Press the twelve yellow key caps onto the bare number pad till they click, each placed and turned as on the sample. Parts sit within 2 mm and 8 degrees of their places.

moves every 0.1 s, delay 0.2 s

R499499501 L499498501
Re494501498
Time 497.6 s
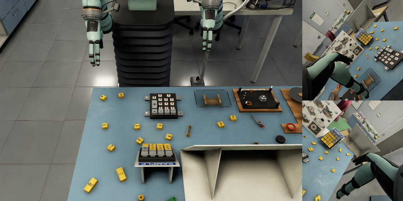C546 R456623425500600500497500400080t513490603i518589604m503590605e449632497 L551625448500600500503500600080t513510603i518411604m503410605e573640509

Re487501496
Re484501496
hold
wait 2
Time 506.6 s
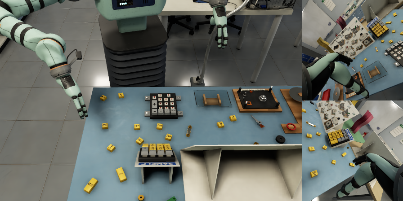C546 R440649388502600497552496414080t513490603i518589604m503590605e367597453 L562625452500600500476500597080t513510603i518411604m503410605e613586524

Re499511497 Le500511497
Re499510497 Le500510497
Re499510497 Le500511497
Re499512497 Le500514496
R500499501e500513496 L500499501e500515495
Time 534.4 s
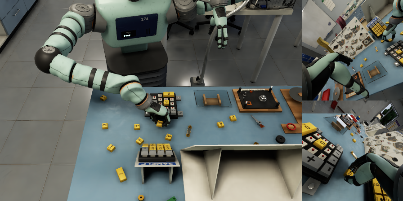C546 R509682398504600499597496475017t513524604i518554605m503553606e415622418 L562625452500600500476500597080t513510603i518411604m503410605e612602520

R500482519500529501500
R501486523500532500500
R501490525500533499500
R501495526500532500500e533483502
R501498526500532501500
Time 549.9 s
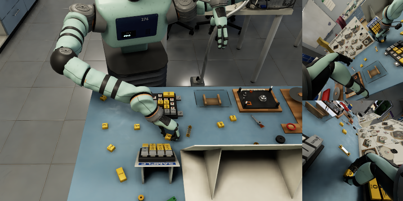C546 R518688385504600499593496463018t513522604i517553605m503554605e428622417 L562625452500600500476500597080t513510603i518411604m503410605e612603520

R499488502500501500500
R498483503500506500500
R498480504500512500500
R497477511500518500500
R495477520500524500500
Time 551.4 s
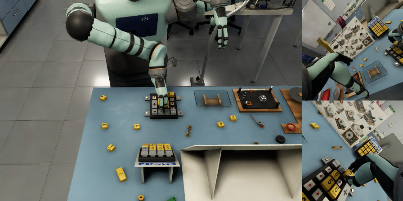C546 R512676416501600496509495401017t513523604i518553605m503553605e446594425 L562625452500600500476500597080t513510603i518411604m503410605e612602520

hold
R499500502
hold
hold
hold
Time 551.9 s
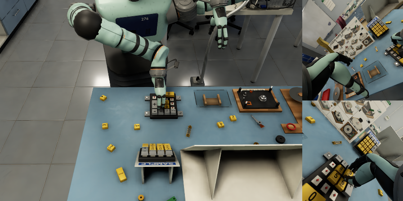C546 R511679419500600496501496400017t513523604i518553605m503553605e451594427 L562625452500600500476500597080t513510603i518411604m503410605e612602520

hold
R499501501
R500504501
hold
hold
hold
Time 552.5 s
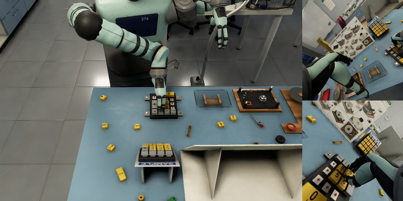C546 R511680419500600496501496400017t513523604i518553605m503553605e452595426 L562625452500600500476500597080t513510603i518411604m503410605e612602520

hold
hold
R498501500500501500500
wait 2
R499502500
hold
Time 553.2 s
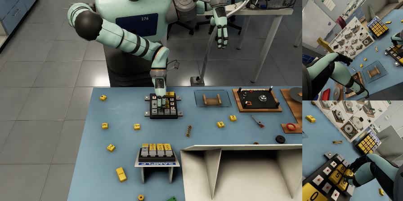C546 R511680419500600496500496400017t513523604i518553605m503553605e452595426 L562625452500600500476500597080t513510603i518411604m503410605e612602520

hold
hold
R499499500500500500500
hold
Rt502510497i499493498
hold
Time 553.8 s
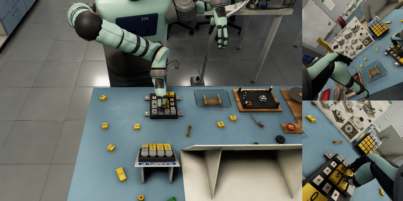C546 R511680419500600497500497400017t513523604i518553605m503553605e452595426 L562625452500600500476500597080t513510603i518411604m503410605e612603519

R499498501
hold
hold
hold
hold
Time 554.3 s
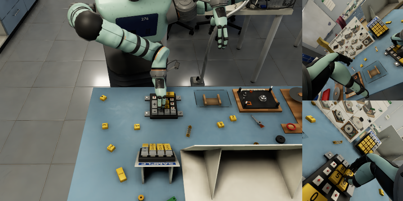C546 R511680419500600496500496400017t514523604i517553605m503553605e452595426 L562625452500600500476500597080t513510603i518411604m503410605e612602520

Rt500505499i500496499m500499500
Rt499500500i500499500m500499500
Rt500499500i500501500m500501500
Rt500499500i500502500m500502500
Rt500498500i500503500m500503500
Rt500497500i500503500m500503500
Rt500495500i500507500m500506500
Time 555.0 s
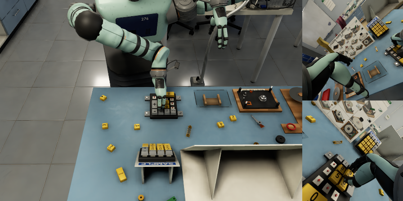C546 R511680419500600496500496400020t513521604i517554605m503554605e452595426 L562625452500600500476500597080t513510603i518411604m503410605e612602520

Rt500497500
Rm500504500
Rm500502500
R498499499
R498498497
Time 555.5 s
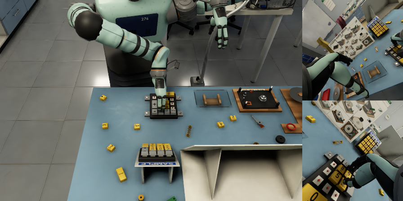C546 R511680419500600496500496400031t513517604i517561605m503561605e452595426 L562625452500600500476500597080t513510603i518411604m503410605e612602520

R497496493498500500500
R496494488495501500500
R497494488495501499500
hold
hold
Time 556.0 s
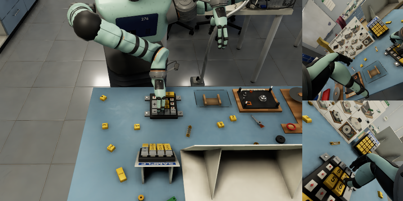C546 R510679415500600493500493400032t513517604i517562605m503561605e451595426 L562625452500600500476500597080t513510603i518411604m503410605e612602520

hold
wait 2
R499501501
R499504501
R499505500
R499504500
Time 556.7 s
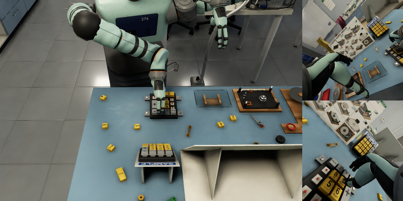C546 R510679414500600491499491400032t513517604i517562605m503561605e451595426 L562625452500600500476500597080t513510603i518411604m503410605e612602520

hold
hold
Rt500499501
hold
R498502501t500496501i500503500m500503500
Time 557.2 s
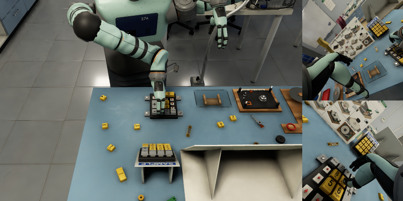C546 R510680414501600491500491400031t513517604i517562605m503561605e451596426 L562625452500600500476500597080t513510603i518411604m503410605e612602520

R498497501t500489501i500508500m500509500
R498490500500499501500t500482500i500512500m500513500
R498480500500498500500
R495471498500497500500t500494499
R487467492500495500500t500501500
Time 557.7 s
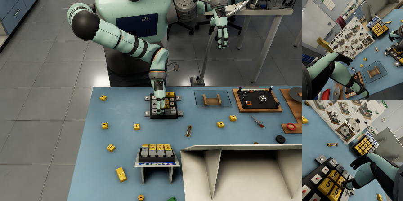C546 R510677413500600492501492400053t513506605i517571606m503571605e450595426 L562625452500600500476500597080t513510603i518411604m503410605e612603520

R478468484500494500500
R469480474501494500500t500502500
R465492465501494500500
R468498458501494500500
R473499455501494500500
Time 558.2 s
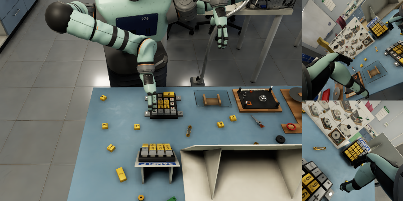C546 R499664404501600493511493401058t513504605i517574605m503575605e432588425 L562625452500600500476500597080t513510603i518411604m503410605e612602520

R478499453500494500500
R482498452500494500500
R483498450500494500500
R483499450500494500500
R484502451500494500500
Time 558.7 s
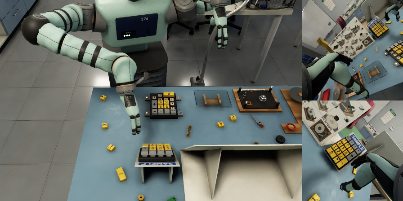C546 R486663378501600495523495403057t513504604i517574605m503575605e412597423 L562625452500600500476500597080t513510603i518411604m503410605e612602520

R485507452500494500500
R487518457499494499500e508524492
R489529465499495499500e511527492
R493534478500495500500e511528493
R497533489500495500500e509525495
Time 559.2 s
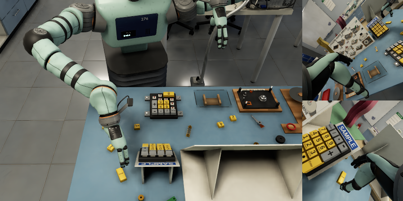C546 R477670352502600496534496406057t513504604i517574605m503575605e410607420 L562625452500600500476500597080t513510603i518411604m503410605e612602520

R500525497
R501515501499498500500
R500507502
hold
hold
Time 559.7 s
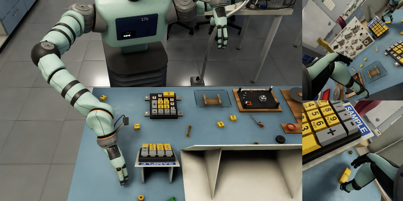C546 R476684347501600497540496408057t513504604i517574605m503575605e414617418 L562625452500600500476500597080t513510603i518411604m503410605e612602520

hold
hold
R500498501e500509500
Re496520500
Re494528500
Re495531501
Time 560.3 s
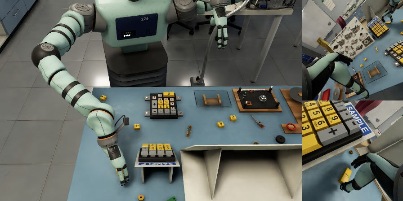C546 R476684347501600496540496408057t513504604i517574605m503575605e413619418 L562625452500600500476500597080t513510603i518411604m503410605e612602520

Re498531502
Re500531503
Re503532504
R500499501e506532505
R500498501e509531506
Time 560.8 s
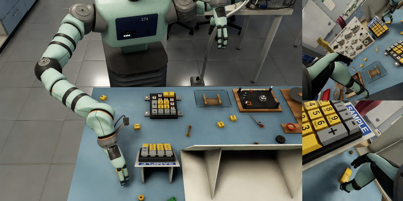C546 R476684347501600497540496408057t513504604i517574605m503575605e410634419 L562625452500600500476500597080t513510603i518411604m503410605e612602520

Re511530506
Re513528507
hold
hold
hold
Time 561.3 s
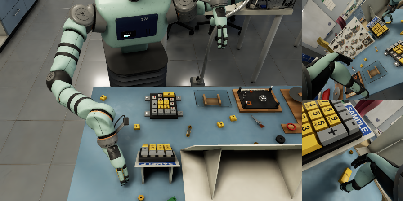C546 R476684347501600497540497408057t513504604i517574605m503575605e414651422 L562625452500600500476500597080t513510603i518411604m503410605e612603520

R499505501500499499500t500505500i500496500m500495500
R498511501500498499500
R499507501t500505500i500496500m500495500
R499501501t500505500i500496500m500495500
Rt500504500i500495500m500495500
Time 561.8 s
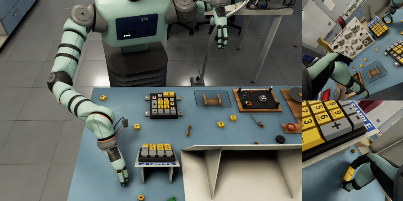C546 R476688347502600497541496409050t513508604i517571605m503571605e414653423 L562625452500600500476500597080t513510603i518411604m503410605e612602520

Rt500504500m500495500
Rt500499500i501495500m501500500
Rt500502500i500499500m500499500
Rt500507499i500497499m500498499
R500497501t500512499i500495499m500496499
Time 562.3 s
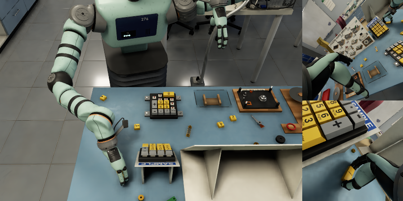C546 R476688347502600497541496409044t513509605i518566606m504567605e414654423 L562625452500600500476500597080t513510603i518411604m503410605e612602520

R500493501t501512499
R499488501499499500500t501512499i500493500m500495500
R499479501499495500500i500493499
R499470502500490500500m500495499
R499461506500485500500
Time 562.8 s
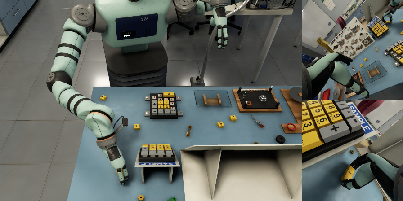C546 R476684347502600496543496410042t513512605i518566605m503567605e414653423 L562625452500600500476500597080t513510603i518411604m503410605e612602520

R499456512500480500500
R500458525500475500500
R501465538500472500500
R500477547501472500500
R500488552501472500500
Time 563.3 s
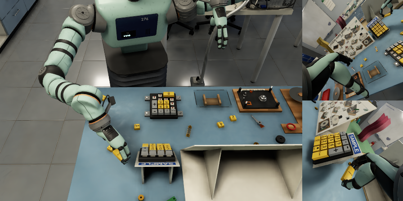C546 R476664355503600496573495431042t513511605i518566605m503566605e409645421 L562625452500600500476500597080t513510603i518411604m503410605e612602520

R501496555501471500500e486510508
R501499555502471500500
R501500555502471500500
R501502555502471500500
R501508553502471500500
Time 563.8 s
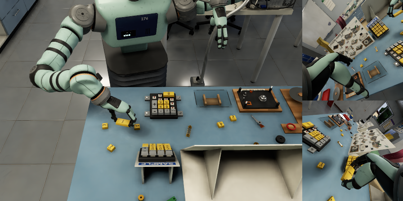C546 R477659384504600498598495479042t513511605i518566605m503566605e399647425 L562625452500600500476500597080t513510603i518411604m503410605e612602520

R501518549502472500500
R501531539501473500500e504525508
R501541527501475500500e509530509
R501543515501480500500e510527508
R500537507501485501500e510521507
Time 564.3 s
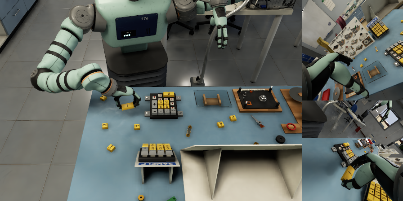C546 R478671408505600500595496531042t513511605i518566605m503566605e396654429 L562625452500600500476500597080t513510603i518411604m503410605e612602520

R500526503501490501500
R500516501500495500500
R499509501
R499504501
R499501501
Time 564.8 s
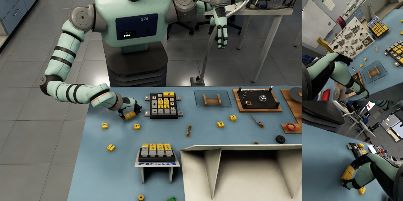C546 R479687411504600502586495550042t513511605i518566605m503566605e400665433 L562625452500600500476500597080t513510603i518411604m503410605e612602520

hold
hold
Rt500509499i499495500m500497500
Rt500503500i500498500m500499500
R500499501t500499500i500501500m500501500
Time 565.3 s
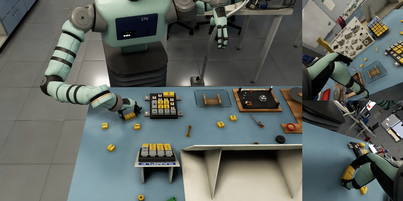C546 R479688411504600502586496550042t513511605i518566605m503566605e400666434 L562625452500600500476500597080t513510603i518411604m503410605e612602520

Rt500498500m500501500
Rt500498500i500502500m500502500
Rt500498500i500503500m500503500
Rt500495500i500506500m500506500
Rt500495500i500506500m500506500
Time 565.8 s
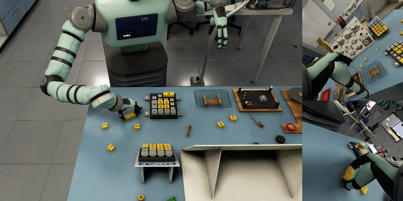C546 R479688411504600502586496550046t513509605i518568605m503568605e400666434 L562625452500600500476500597080t513510603i518411604m503410605e612602520

hold
hold
hold
R499497500
R499496500
hold
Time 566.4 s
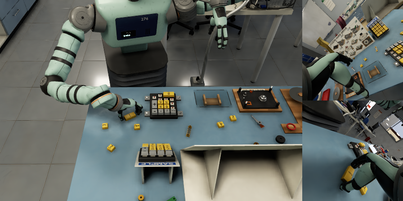C546 R479688411504600502586496550057t513504605i518574605m503574605e400666434 L562625452500600500476500597080t513510603i518411604m503410605e612602520

hold
hold
R500492501499500502500t500505500i500494500m500494500
R500488502498501504500t500511500i500488500m500489500
R499491502498508502500t500511500m500488500
R499496501499516500500t499509500i500495500m500495500
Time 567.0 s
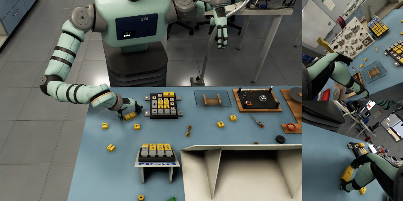C546 R479686411503600501586497550056t513504605i518573605m503573605e400664433 L562625452500600500476500597080t513510603i518411604m503410605e612602520

R499498501500524500500t499503500i500497500m500496500
R499499500500531500500t500499500i500499500m500499500
R500499501500533500500t500503499i500496499m500497499e489508511
R500498501500533500500t500502500i500499500m500499500
R499498501500533499500t500504500i500498500m500498500
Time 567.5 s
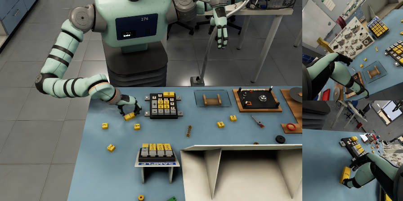C546 R479684411500600499599500516035t512515605i518562605m503562605e395664435 L562625452500600500476500597080t513510603i518411604m503410605e612602520

R499499501500533499500t500501500i500501500m500501500e495505505
R500499501500533500500i500501500
R500499501500533500500t500499500m500501500
R500498501500533500500e509503498
R500498501500532499500
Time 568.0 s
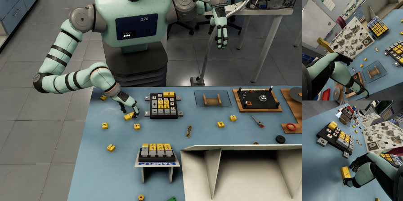C546 R479684411500600500588500453031t513518604i518561605m503562605e391666438 L562625452500600500476500597080t513510603i518411604m503410605e612603520

R500498501500527499500
R500499501500519500500
R500499501498510499500
R501499501497503498500
R500499501498500499500
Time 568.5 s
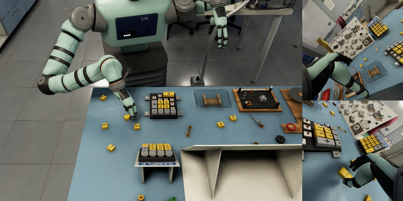C546 R479684411501600500553499415032t513517605i518562605m503562605e396667436 L562625452500600500476500597080t513510603i518411604m503410605e612602520

hold
hold
R500499501
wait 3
Re495487493
Re490473487
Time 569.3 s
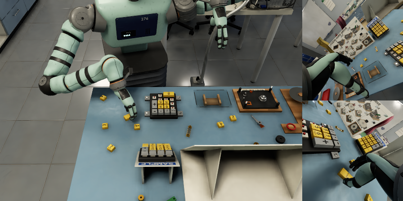C546 R479684411502600496550496414032t513517605i518562605m503562605e397668437 L562625452500600500476500597080t513510603i518411604m503410605e612602520

Re490467486
Re493473489
hold
hold
hold
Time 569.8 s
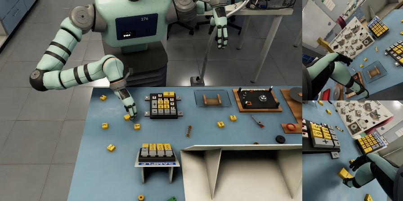C546 R479684411502600496550495414032t513517605i518562605m503562605e393656431 L562625452500600500476500597080t513510603i518411604m503410605e612602520

R499505501t500503500i500498500m500497500
R499511502t500505500i500496500m500495500
R499508502t500505500i500496500m500495500
Rt500505500i500496500m500495500
Rt500504500i500496500m500495500
